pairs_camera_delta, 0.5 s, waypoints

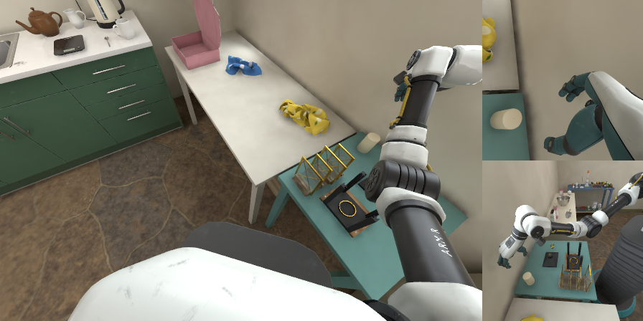R 550 -185 609, 26 56 78, 20 -83 53, 68, tips 15 6 125, 23 88 125, 6 88 125, -10 40 66, -21 39 59. Base. Head 15 57. Camera 667, -1 -54 -84

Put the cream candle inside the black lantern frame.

position x=-1 y=+0 z=-1 rotation rx=+0.1 ry=+0.0 rz=+0.0 thumb thumb_x=+0 thumb_y=+0 thumb_z=+0 index index_x=+0 index_y=+0 index_z=+0 ring ring_x=+0 ring_y=+0 ring_z=+0 little little_x=+0 little_y=+0 little_z=+0 | base forward=+1 left=-1 turn_left=+0.6
